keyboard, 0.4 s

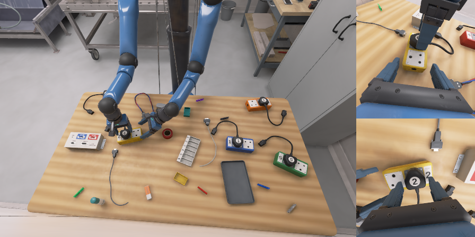R -321 777 409, 1 100 -3, -97 0 -22, 66. L -225 794 423, -79 59 -19, -24 0 97, 82. Base. Camera 1701, -2 85 53, 100 3 0

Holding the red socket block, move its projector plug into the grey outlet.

R> a2 r5 w54 k11 q2 l5 z22 L> d5 r45 w30 i5 e4 l12 x16
